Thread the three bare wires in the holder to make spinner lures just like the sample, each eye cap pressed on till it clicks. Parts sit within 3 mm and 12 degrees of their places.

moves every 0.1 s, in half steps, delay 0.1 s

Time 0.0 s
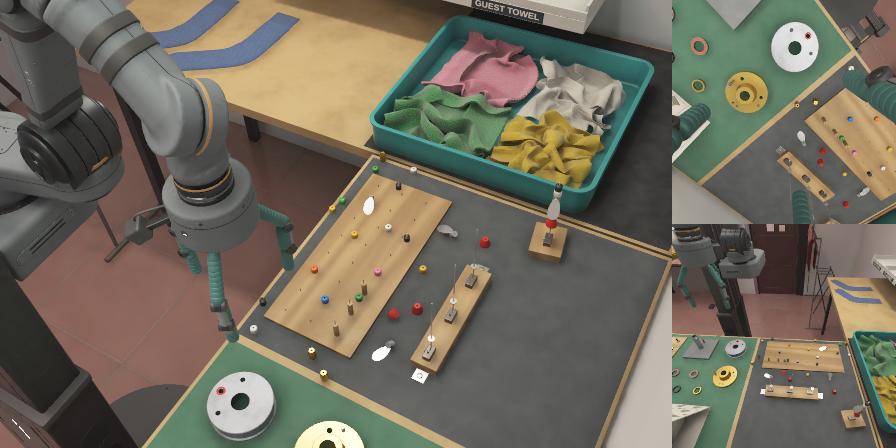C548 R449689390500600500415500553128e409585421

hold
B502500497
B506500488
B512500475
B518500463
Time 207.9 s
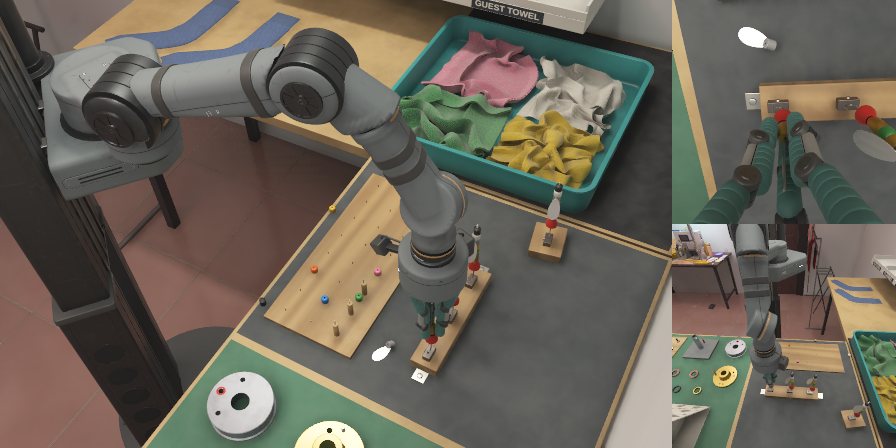C548 R514753412500600500486500599012e480632424

hold
hold
R502500501500500500516
hold
hold
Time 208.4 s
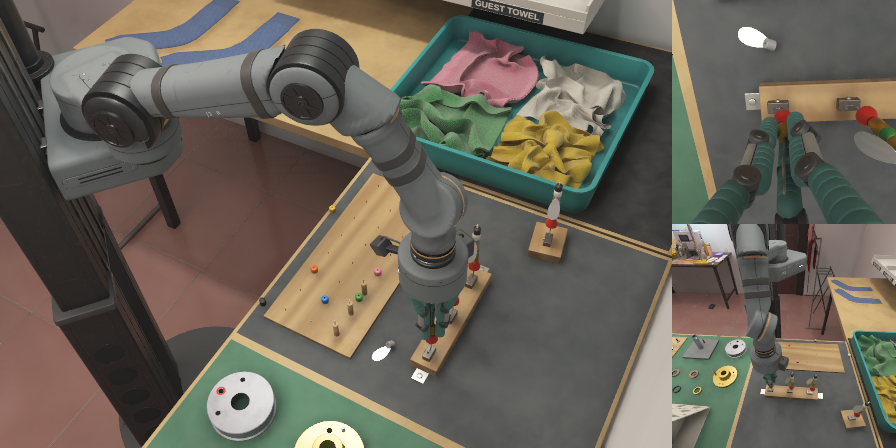C548 R515753412500600500486500599017e480632424

hold
hold
hold
R498484499
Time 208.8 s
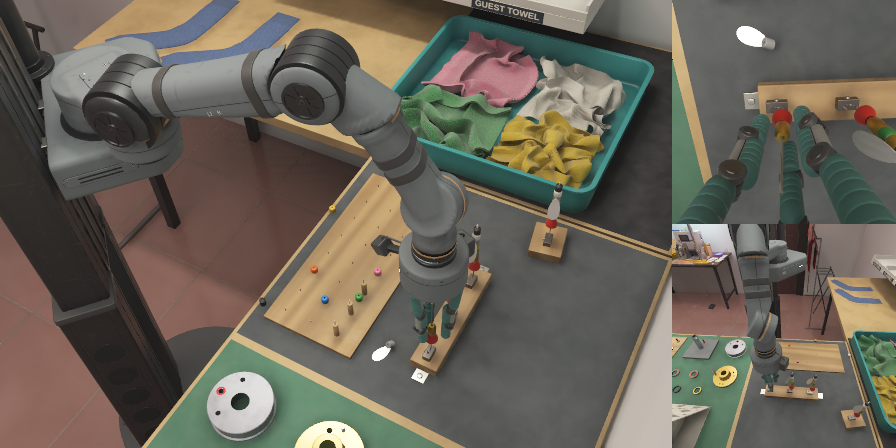C548 R515753412500600500486500599028e480632424

R498460499
R498430499
R500406500
R494396508
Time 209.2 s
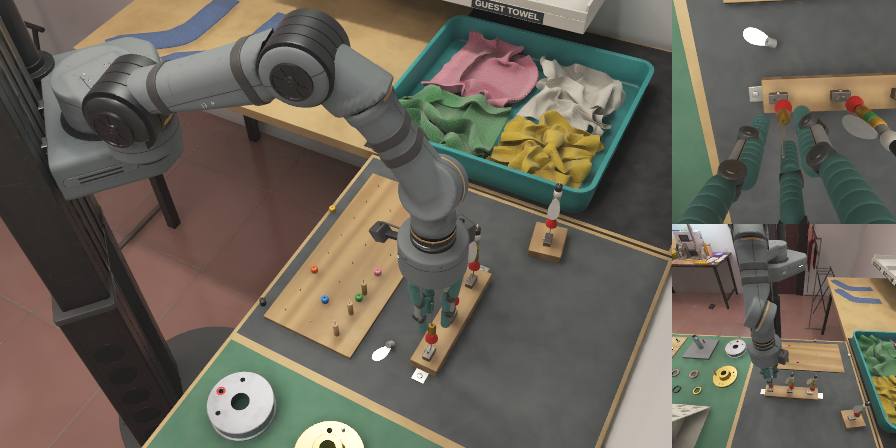C548 R515739412501600500486500599028e476622425

R480402523
R464444542501502503500
R449508560501504503500
R437556569501504503500e494502526
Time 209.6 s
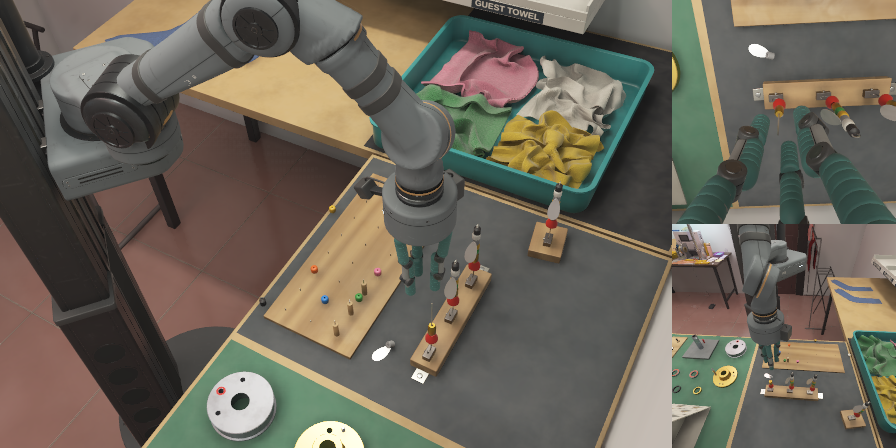C548 R507727420501600500487500599028e469610430

R432572571502504501500
R430572570502506501500
R432572571
R441572567500504500500
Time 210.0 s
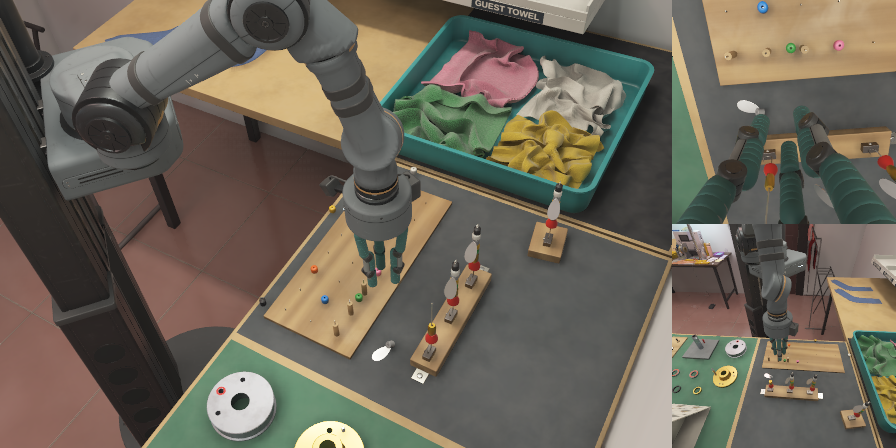C548 R492743435500600500490500600028e471614437

R449574555500504500500
R464566538
R481552520
R494532508
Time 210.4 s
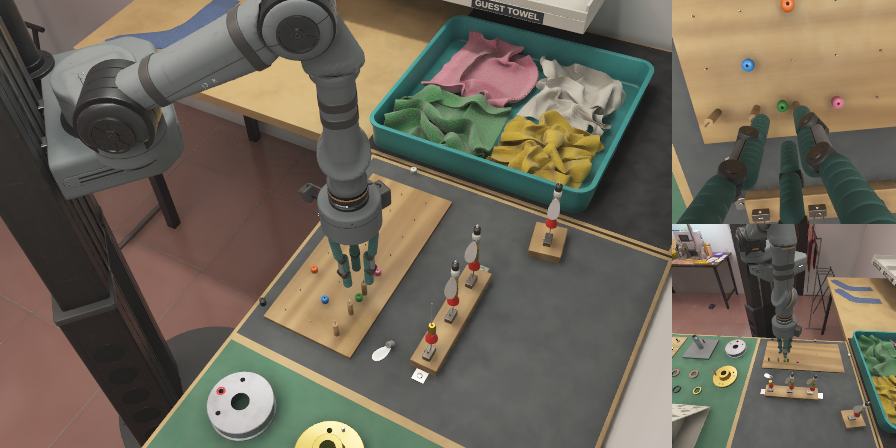C548 R484758444500600500492500600028e477625444

Re490514502
R502502501
Re483502498
Re486502497
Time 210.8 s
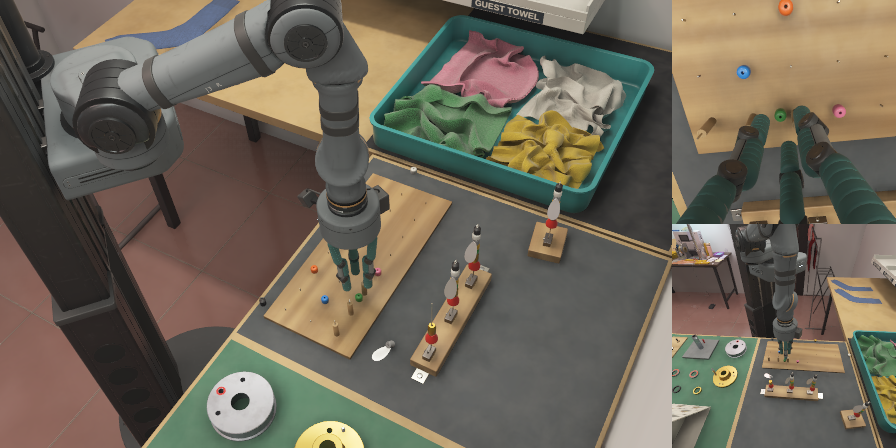C548 R484759444500600500492500600028e477627444

hold
hold
hold
R500502500
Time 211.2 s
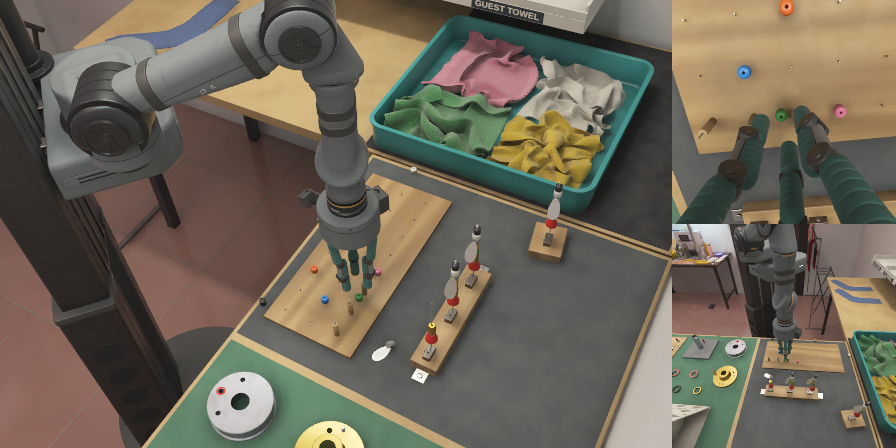C548 R484759444500600500492500600028e475627444

R496506498
R496508498
R498510499
R500510500
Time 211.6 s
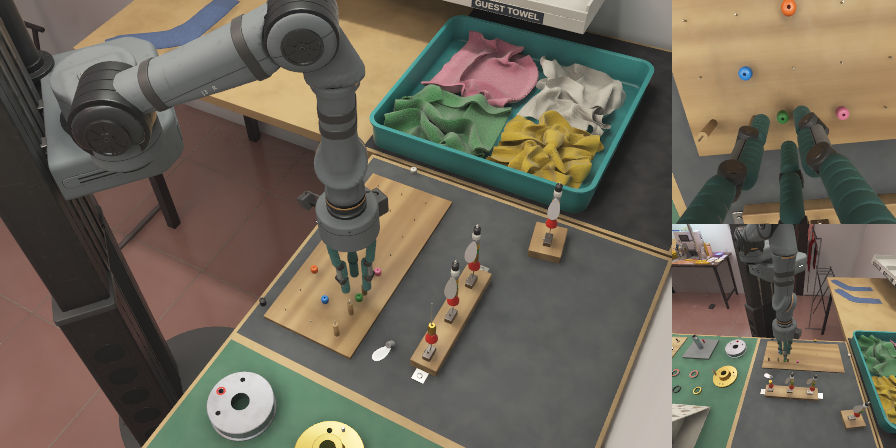C548 R484761444500600500492500600028e476628444

R500512500
R500512500
R501512498
R501510498
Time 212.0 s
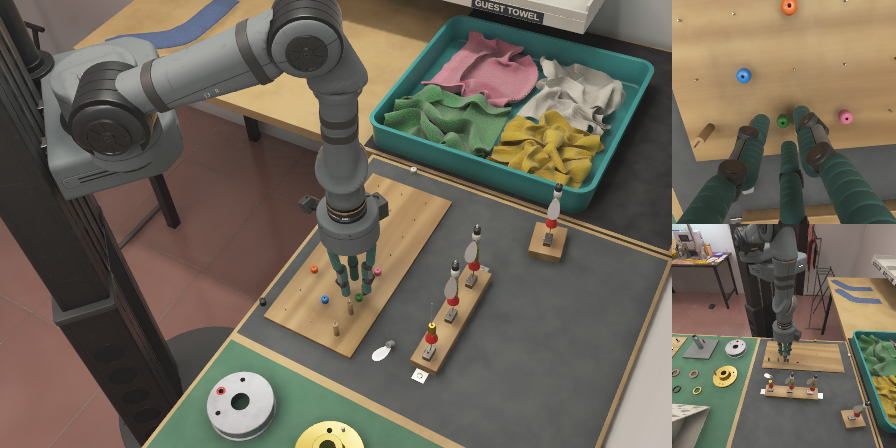C548 R484763444500600500492500600028e477631444

R501510498
R500506500
Re479506498
Re479504498
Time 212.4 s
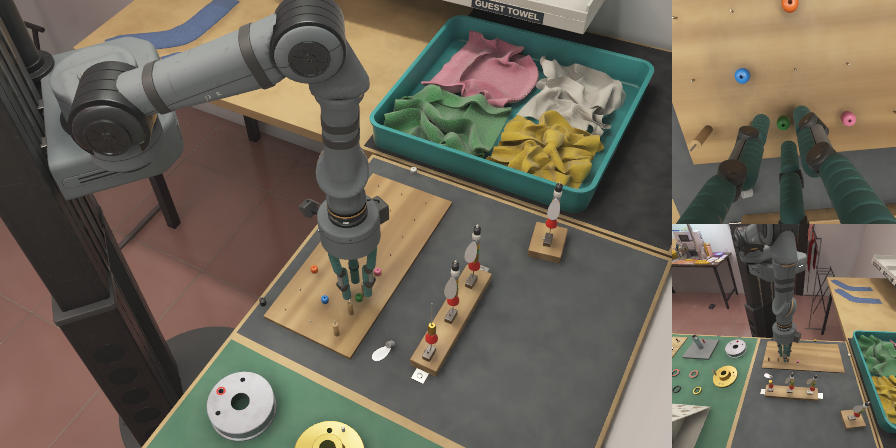C548 R484765444500600500492500600028e477632444

Re481504497
R500500500e486502497
hold
hold
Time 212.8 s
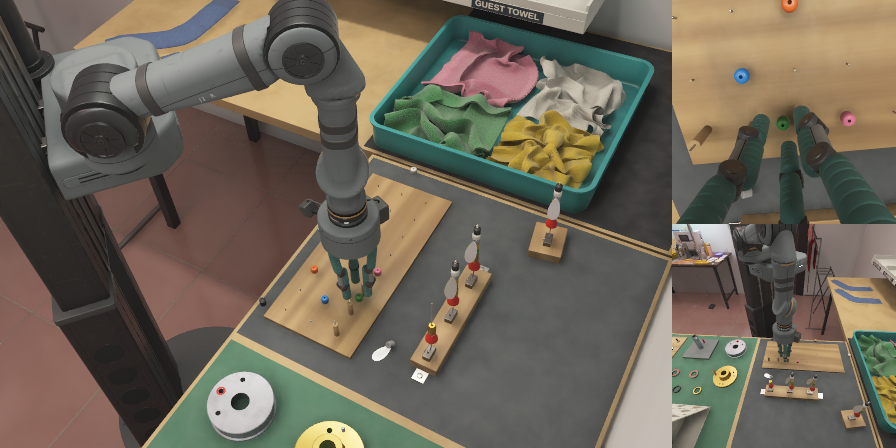C548 R484765444500600500492500600028e475632444

hold
R502506501
R502510501
R502512501
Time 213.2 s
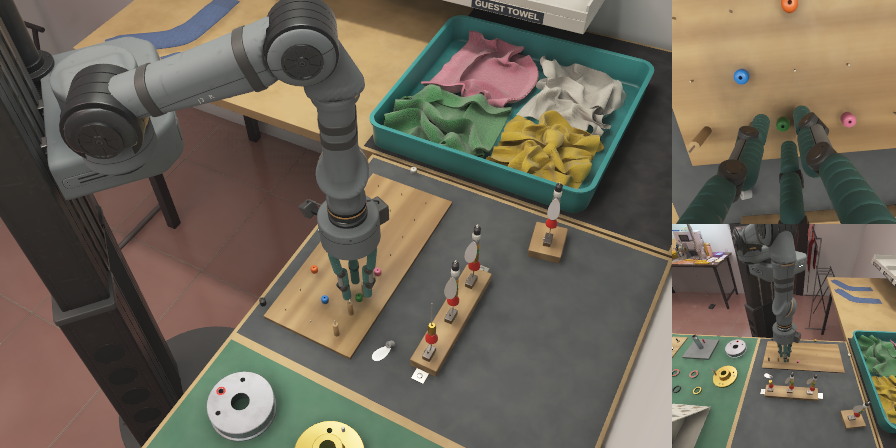C548 R484766444500600500492500600028e476633444

R502512501
R499512502
R497510501
R500512500
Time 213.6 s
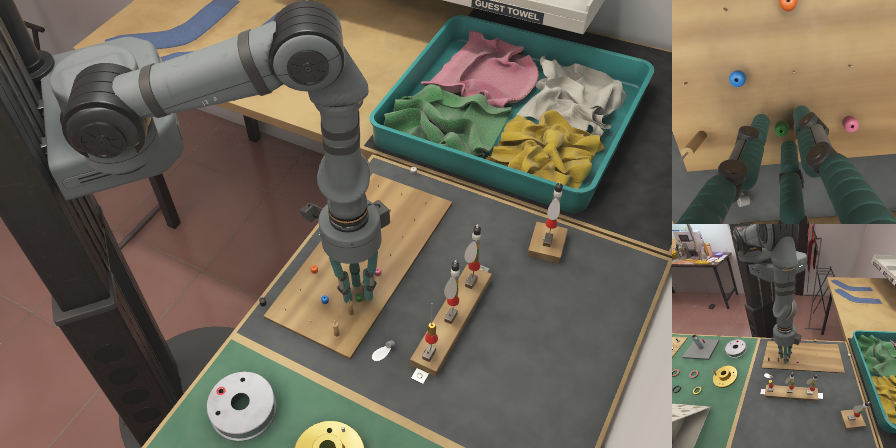C548 R484768444500600500492500600028e477636444

R500512500
R500512500
Re481508497
Re481504497
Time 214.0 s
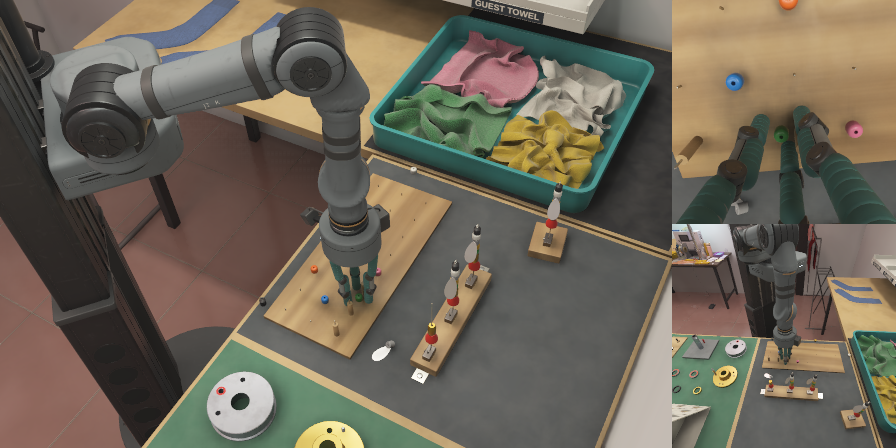C548 R484771444500600500492500600028e477638444

hold
hold
R500500500500502500479
hold
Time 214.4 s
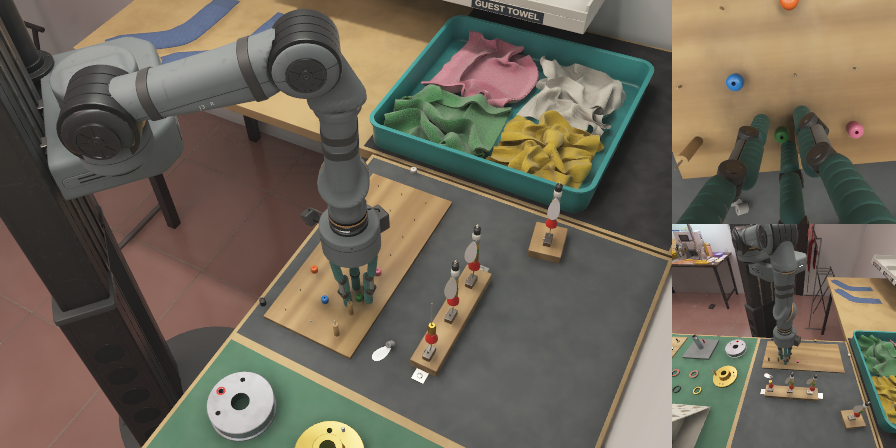C548 R484771444500600500493500600026e476638444

R500500500500500500500
hold
hold
hold
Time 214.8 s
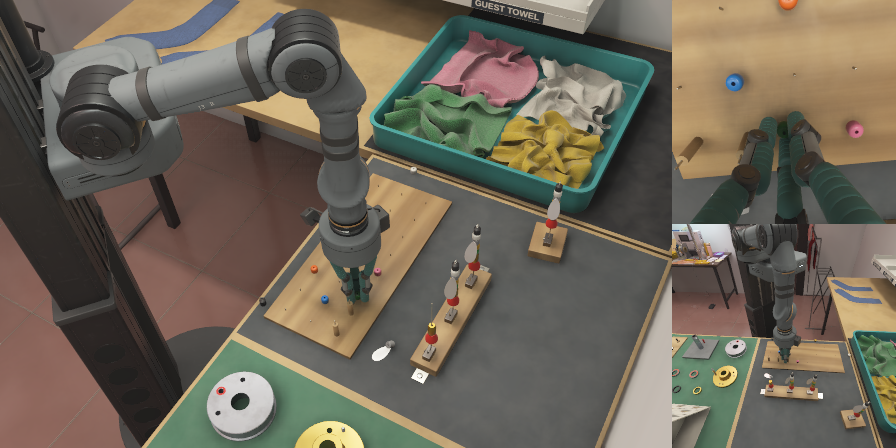C548 R484771444500600500493500600013e476638444

hold
hold
hold
hold
R500474500
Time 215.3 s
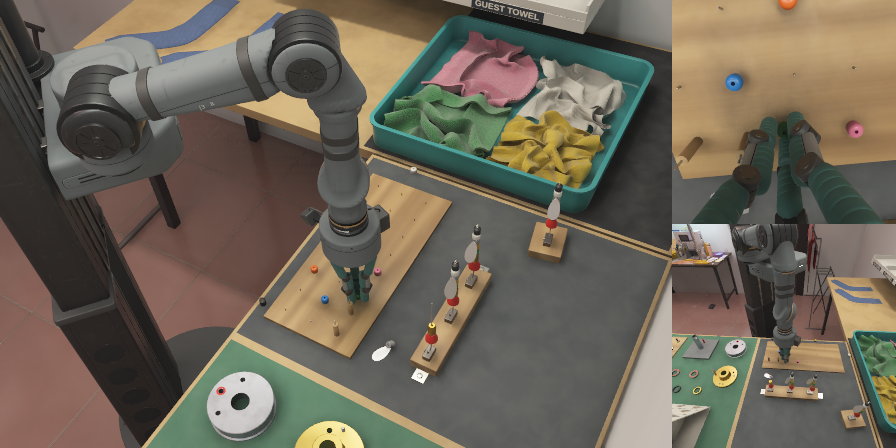C548 R484771444500600500493500600012e476638444

R502442501
R505416498
R508402493e465412494
R521402475
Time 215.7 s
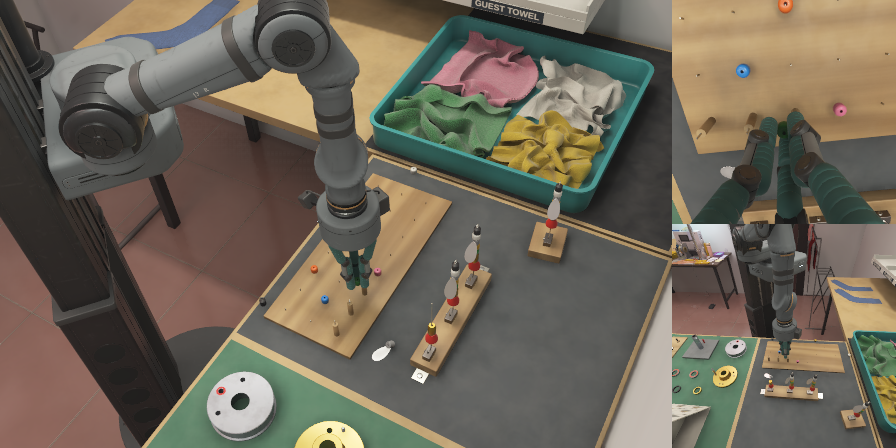C548 R485754444501600500492500600012e471623443

R538410454
R556428436
R565446422
R570454416
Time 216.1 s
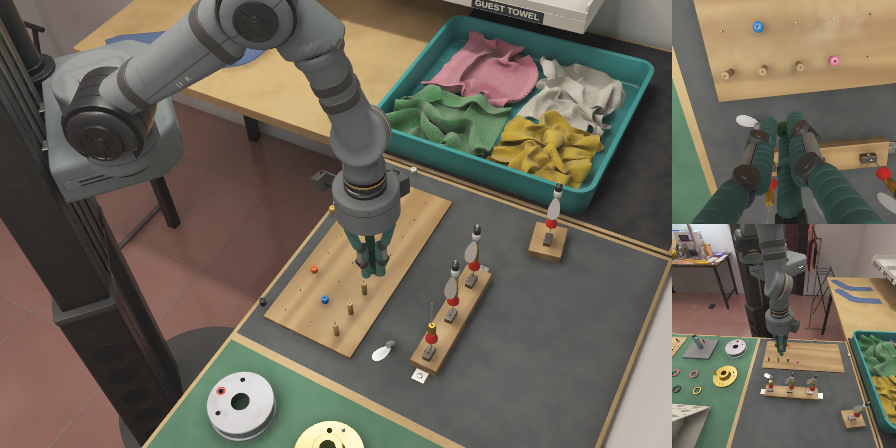C548 R496738431500600501492499600012e466613435

R568456415
R567462422
R562472432
R547490454
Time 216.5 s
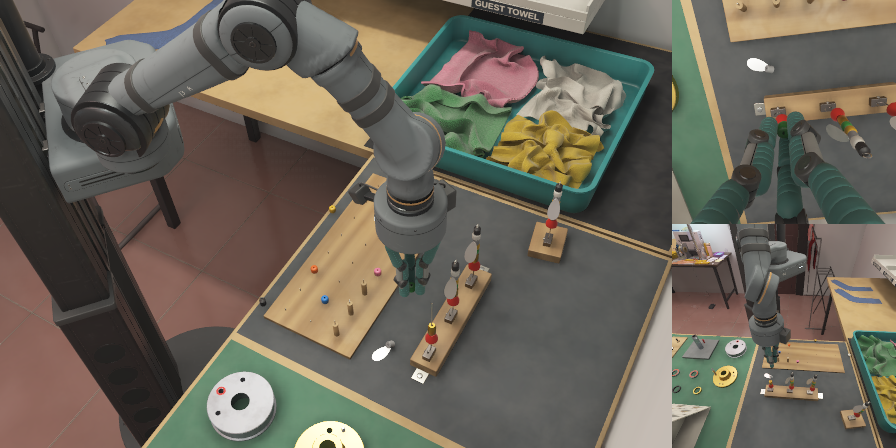C548 R510730415499600501493499600012e469615427

R529506472
R514508489
R504502497
hold
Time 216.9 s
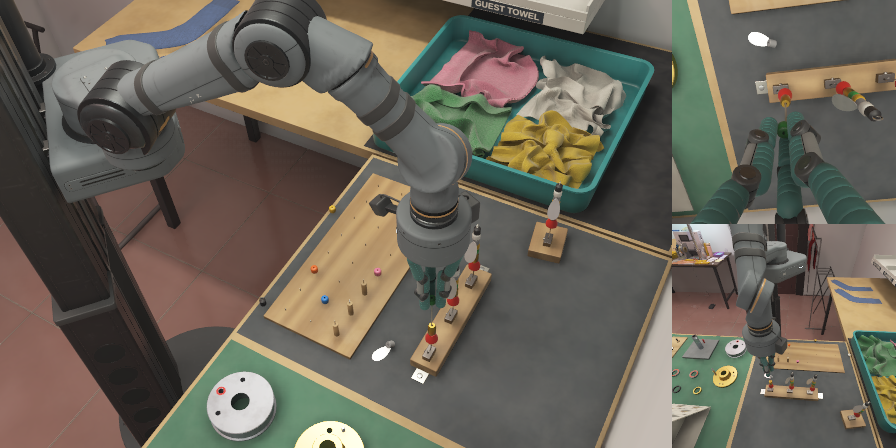C548 R514730411500600500493500600012e471618425

hold
hold
R502502501
R502504501
R502508501
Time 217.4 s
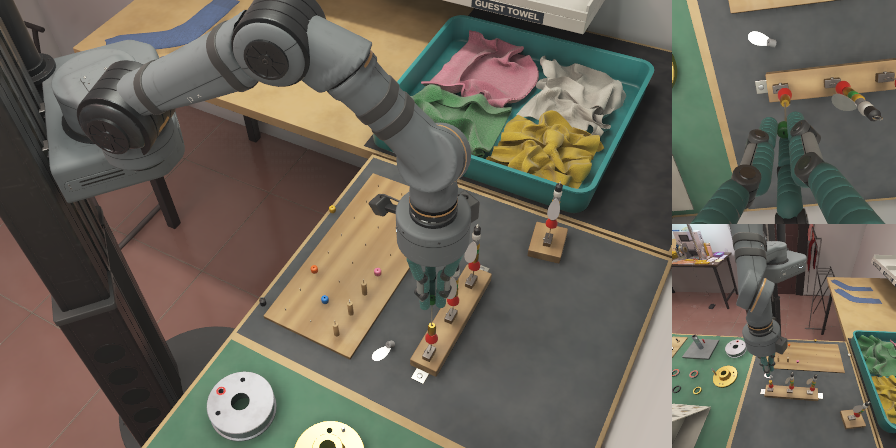C548 R514731411500600500493500600012e472618425

R500510500
R499512502
R499512502
R500500500
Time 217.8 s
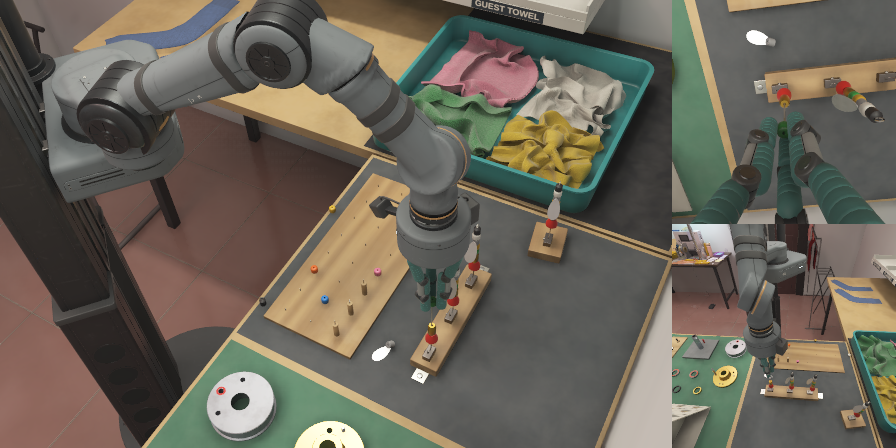C548 R514732411501600500493501600012e472619425

hold
R500500500
hold
hold
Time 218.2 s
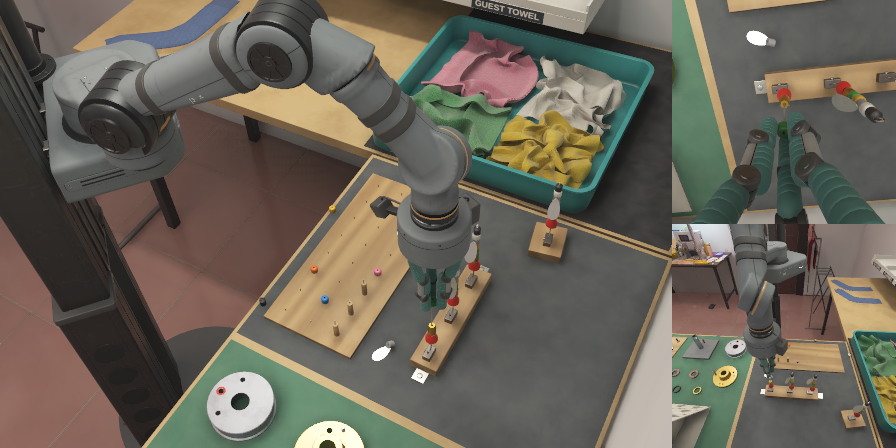C548 R514732411500600500493500600012e472619425

hold
hold
R499502502
R499504502
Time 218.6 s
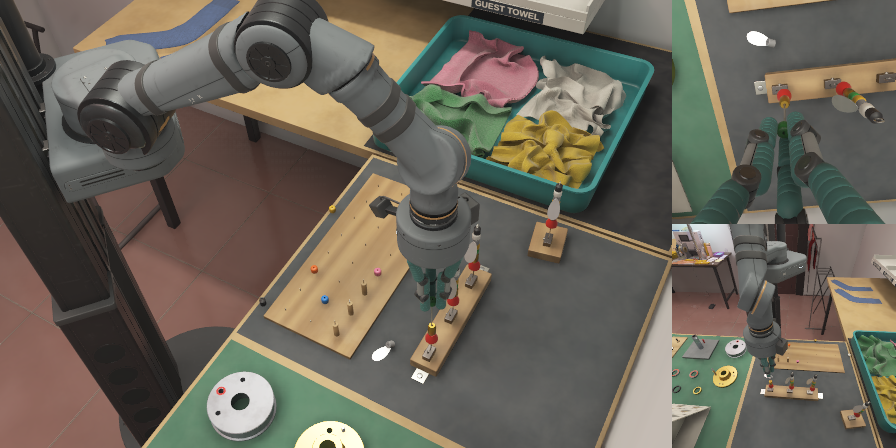C548 R514732412500600500493500600012e472619425

R499504502
R500504500
R500502500
hold
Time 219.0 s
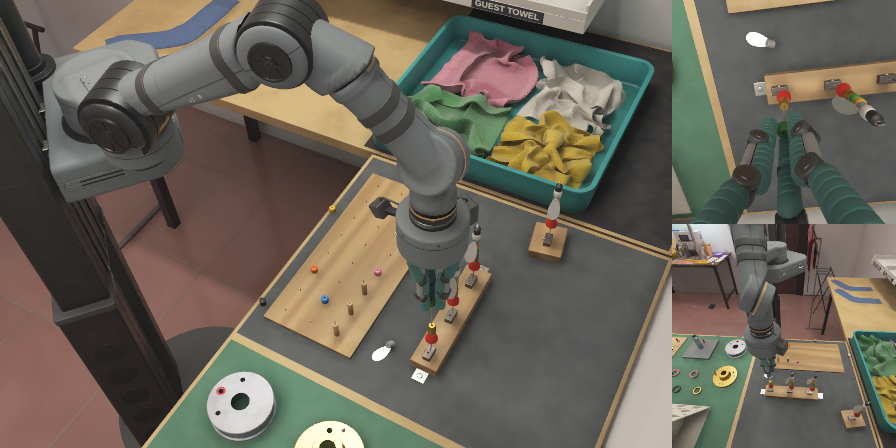C548 R514733412500600500493500600012e472619425

hold
R500518500
R503538499
R503552499
R503556499
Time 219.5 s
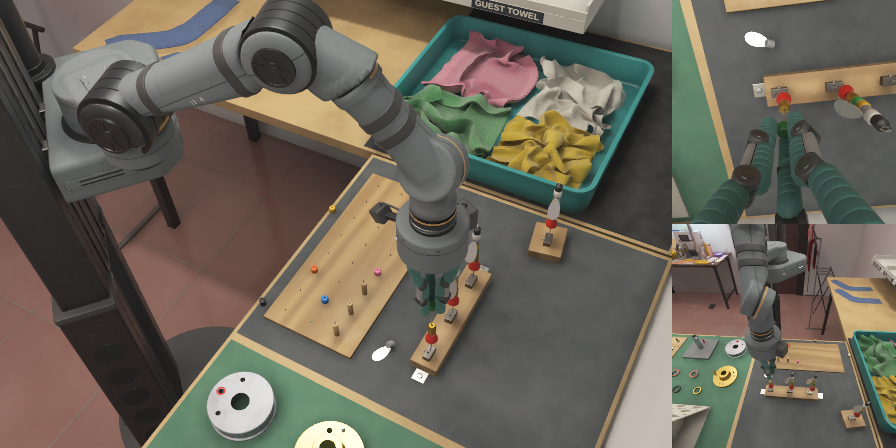C548 R514738412500600500493500600012e475624424

R502546501
R500532500
R500516500
hold
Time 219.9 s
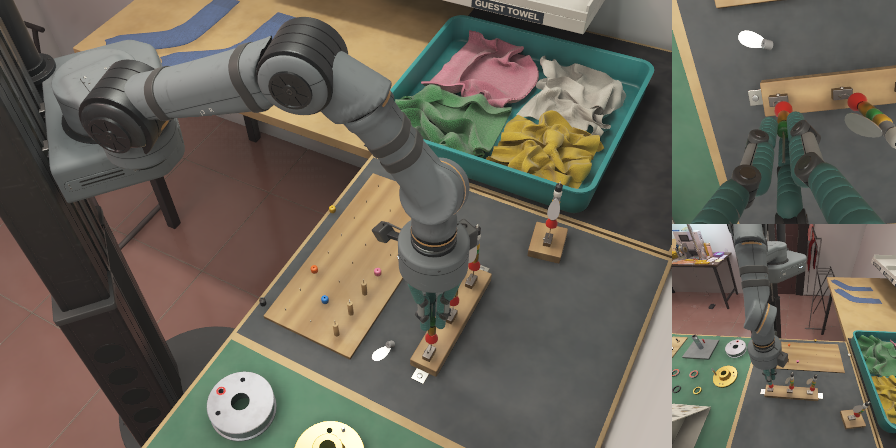C548 R514747412500600500493500600012e477629424

hold
R500500500500500500514
hold
hold
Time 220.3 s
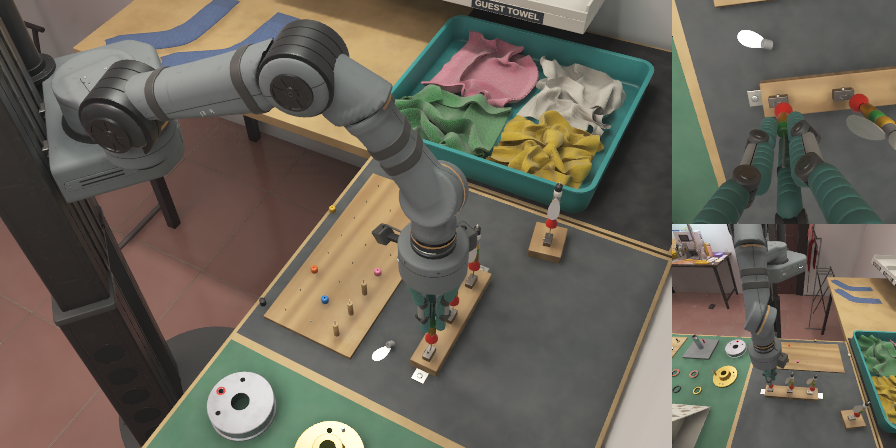C548 R514747412500600500493500600014e477629424

hold
hold
hold
R500496500
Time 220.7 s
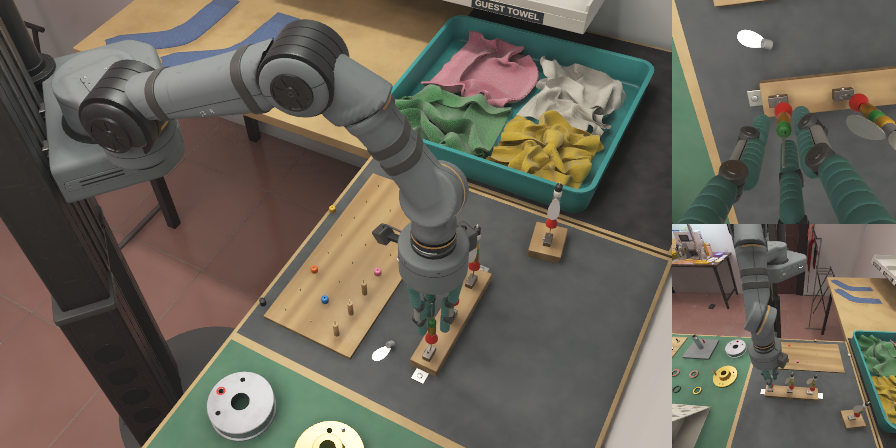C548 R514747412500600500493500600026e477629424

R502472501
R502442501
R498410504
R492398512
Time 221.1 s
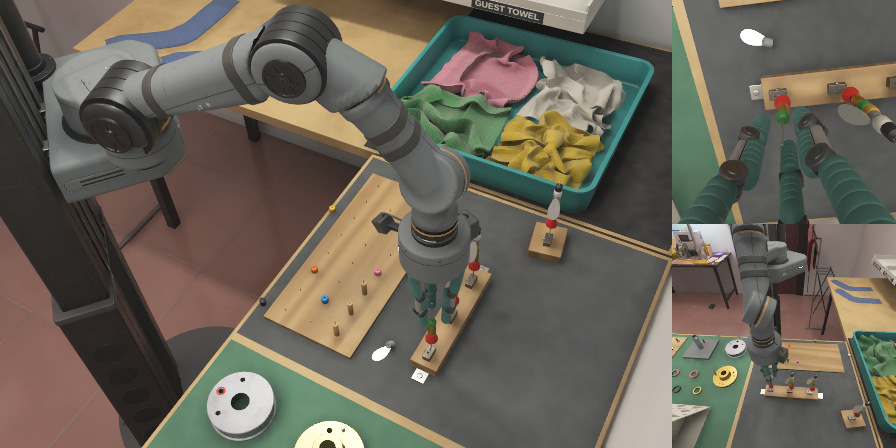C548 R515736412501600500493500600026e473621425

R479428543502510501500
R464474578501522503500
R458514595499530502500
R455538601499534502500e499494553
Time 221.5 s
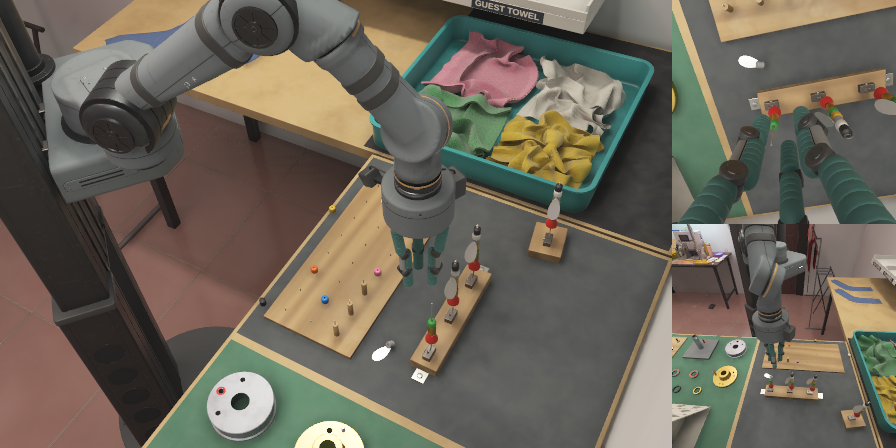C548 R508727426501600499506501600026e468610434

R453550602501538503500
R450552602502542501500
R451554605503544499500
R453554606502546501500
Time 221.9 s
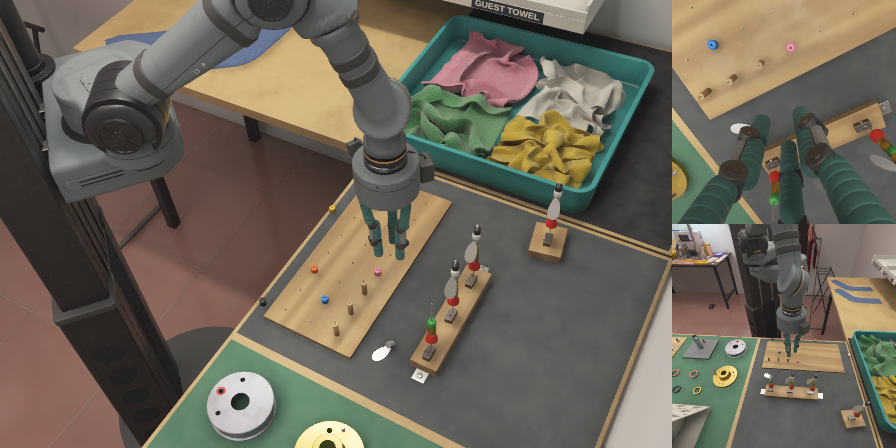C548 R497739448500600499536500593026e471612447

R454552604502546501500
R454550602502546501500e515532583
R456550603502546501500e503536586
R458548604501544498500
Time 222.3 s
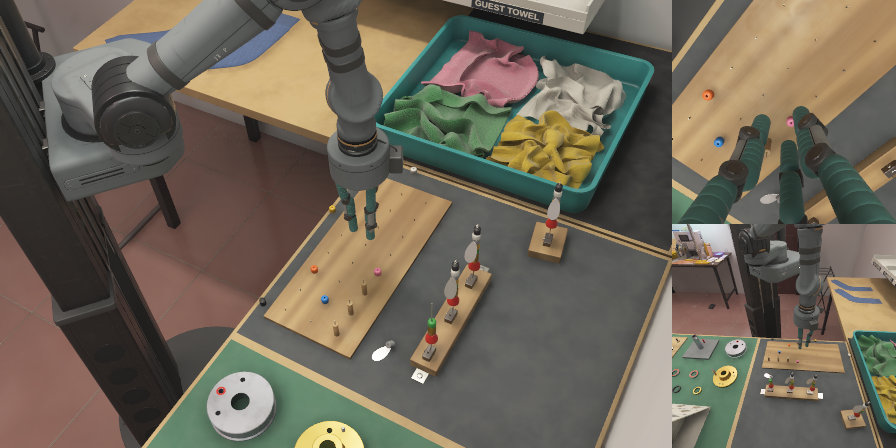C548 R487750470500600500565500576026e474619466

R455550610500542500500
R457550610500538500500
R458548600500532500500
R459542584502526501500
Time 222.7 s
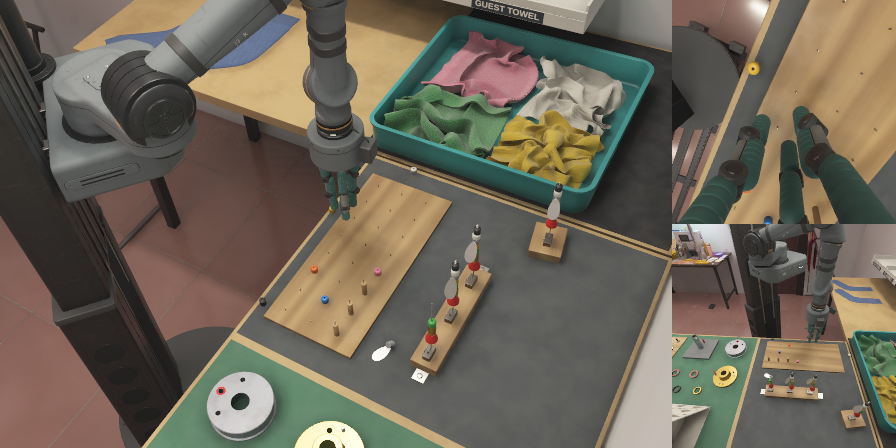C548 R478761493500600499583501555026e472628490

R468534556503518499500
R485528531503510499500
R499518515
R502506505e469514467
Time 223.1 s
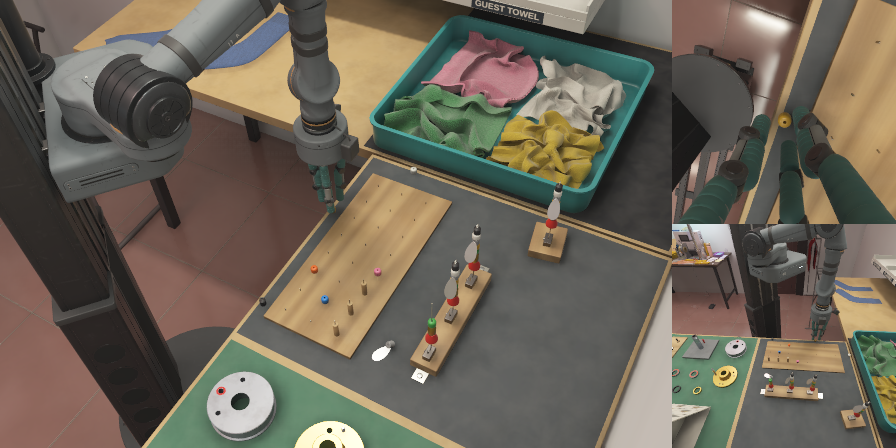C548 R473768501500600500588500547026e467635496

hold
hold
R500510496
R501522494
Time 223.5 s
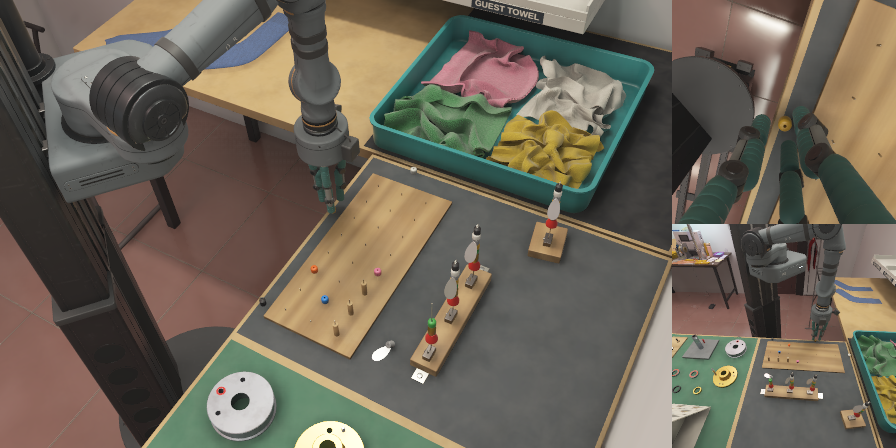C548 R473768501500600500588500547026e466636495

R501522494
R499516497
hold
hold
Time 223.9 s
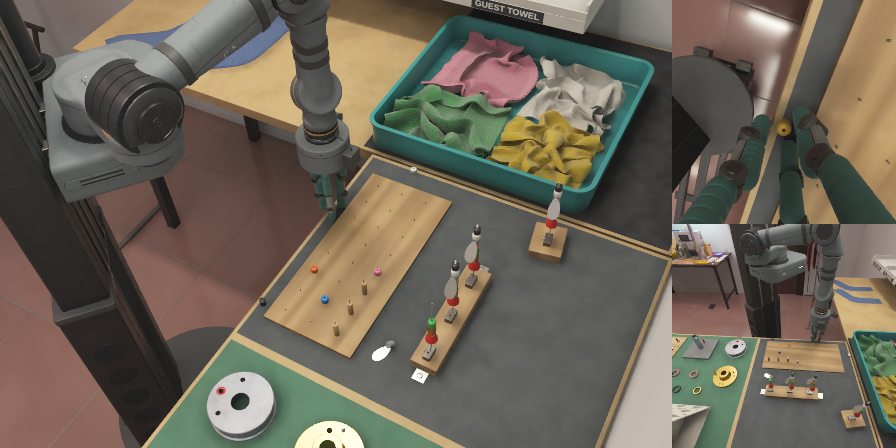C548 R473772500500600500588500547026e466640494

R500500500
hold
R500502500500500500480
hold
R501500498
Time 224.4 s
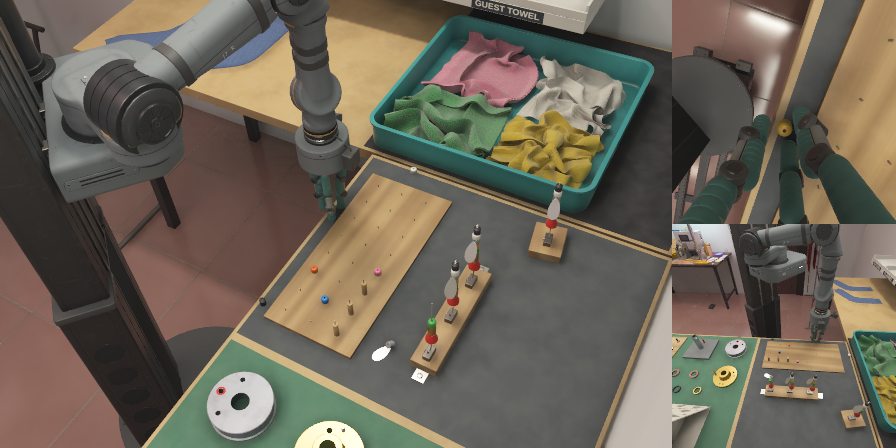C548 R473772500500600500588500547022e466640494

R506478483
R514452462
R530438430
R546438402
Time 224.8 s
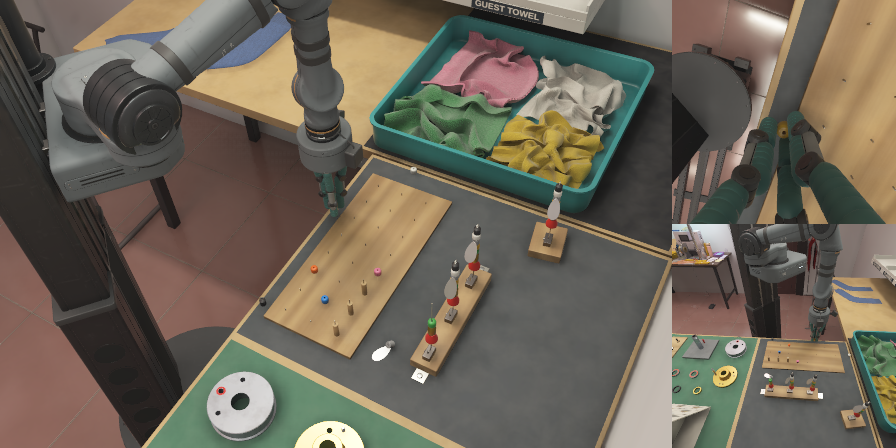C548 R476764492501600501588499547013e468631486

R555444391
R554454393
R546462407
R539464416
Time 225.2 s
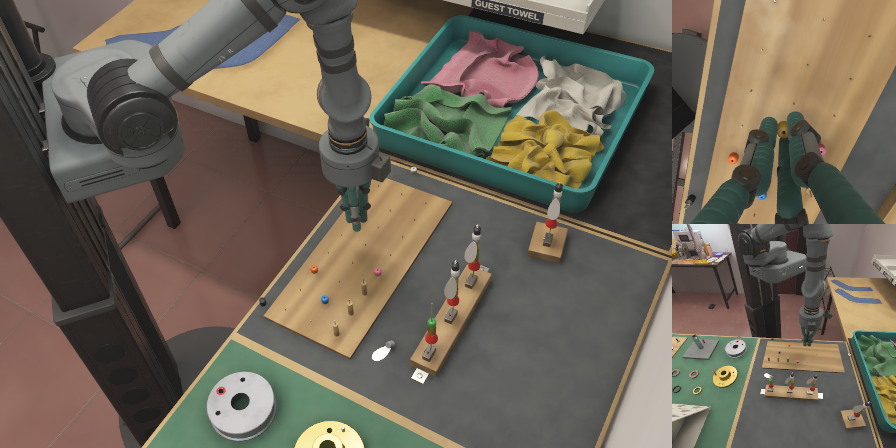C548 R488752470500600501588499547012e475621466

R533464418
R534462417e526464442
R535460410e523464440
R540456399
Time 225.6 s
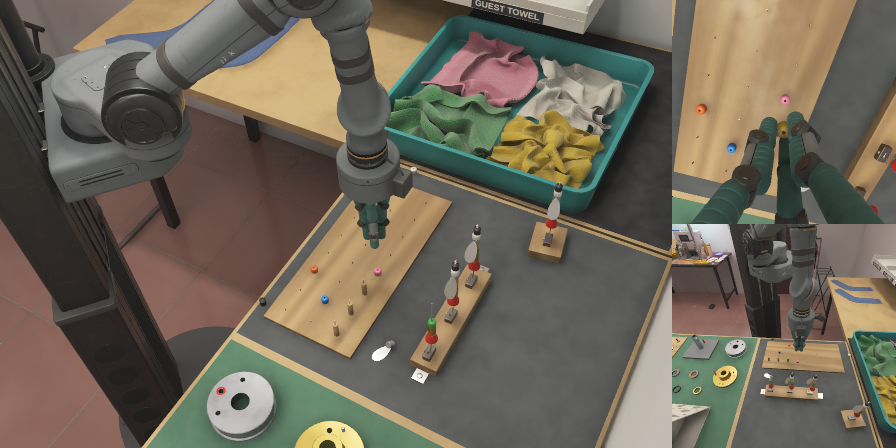C548 R496744452500600501588499547012e479613452

R544450388
R545446382
R545448384
R550452393
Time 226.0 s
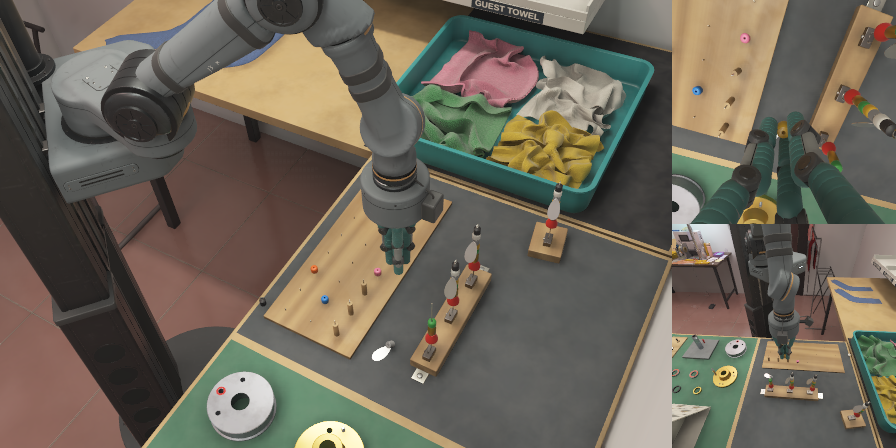C548 R505733428500600501588499547012e473610436

R547460405
R536482426
R523502453
R512510479
